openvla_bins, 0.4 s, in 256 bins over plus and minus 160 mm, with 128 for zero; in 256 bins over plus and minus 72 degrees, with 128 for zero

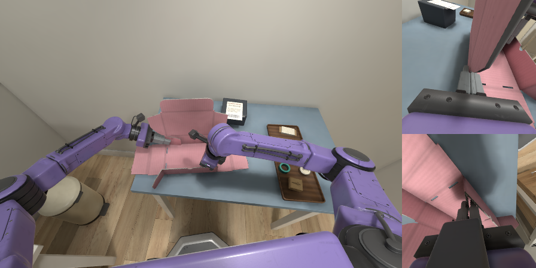R 15 111 643, -24 45 86, -37 77 -51, 8. L -147 28 727, 90 24 36, 3 80 -60, 5. Base. Head -8 53. Camera 634, 0 -60 -80

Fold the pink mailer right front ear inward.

129 118 114 127 129 129 25 128 128 128 128 128 128 0 128 128 128 128 128
